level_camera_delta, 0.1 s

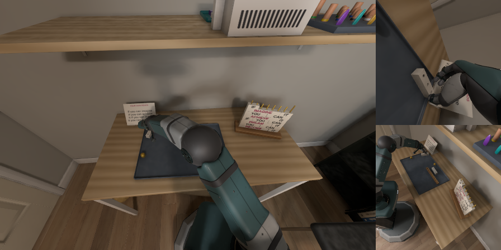R -248 625 531, 14 83 54, -97 2 23, 34, tips 15 22 124, 24 72 125, 6 71 125. Base. Head 26 49. Camera 1437, 0 75 66, 100 0 0

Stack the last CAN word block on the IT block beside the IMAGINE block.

R500513500t500499500i500500500m500500500 B500500500
